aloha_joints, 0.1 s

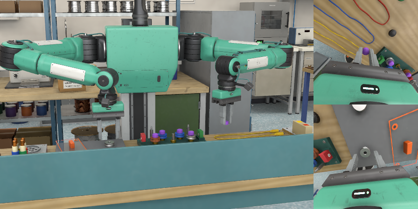R joints 93 43 -103 113 -92 79 -114, 522 -174 50, -1 0 -100, 6 -100 0, 51. L joints 86 55 -89 114 87 -89 87, 531 265 88, 0 0 -100, 49 -87 0, 21. Torso joints 642. Base. Camera 1965 -222 500, -96 15 -23, 16 99 0
[1.500, 0.968, -1.546, 1.982, 1.514, -1.554, 1.523, 0.19, 1.620, 0.751, -1.798, 1.971, -1.611, 1.377, -1.982, 0.46, 0.642, 0.000, 0.000, 0.000]

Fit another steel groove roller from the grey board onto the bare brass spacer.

[1.498, 0.968, -1.547, 1.982, 1.512, -1.552, 1.523, 0.00, 1.621, 0.748, -1.812, 1.970, -1.617, 1.364, -1.979, 0.46, 0.643, 0.000, 0.000, -0.001]
